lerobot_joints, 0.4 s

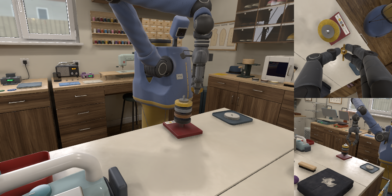R joints -4 136 13 122 -67 41 16, 545 -473 1065, 0 -1 -100, -53 85 -1, 10, tips 0 -18 176, 15 14 178, -15 15 178. Torso joints 495. Base. Camera 920 -1145 1242, -69 67 -29, 69 72 1
{"j1.pos": -3.9, "j2.pos": 136.1, "j3.pos": 12.7, "j4.pos": 121.9, "j5.pos": -67.0, "j6.pos": 40.5, "j7.pos": 15.7, "grip.pos": 7, "thumb_x.pos": 0.0, "thumb_y.pos": -17.9, "thumb_z.pos": 176.5, "index_x.pos": 15.2, "index_y.pos": 14.2, "index_z.pos": 177.9, "middle_x.pos": -15.2, "middle_y.pos": 15.4, "middle_z.pos": 178.0, "t1.pos": 494.9, "forward.pos": 0.0, "left.pos": 0.0, "turn_left.pos": 0.0}

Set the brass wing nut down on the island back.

{"j1.pos": -13.3, "j2.pos": 132.2, "j3.pos": 17.2, "j4.pos": 127.5, "j5.pos": -62.5, "j6.pos": 30.7, "j7.pos": 26.5, "grip.pos": 0, "thumb_x.pos": 0.0, "thumb_y.pos": -9.9, "thumb_z.pos": 173.5, "index_x.pos": 15.2, "index_y.pos": 7.2, "index_z.pos": 175.9, "middle_x.pos": -15.2, "middle_y.pos": 8.1, "middle_z.pos": 175.9, "t1.pos": 494.8, "forward.pos": -0.1, "left.pos": 0.1, "turn_left.pos": 0.0}
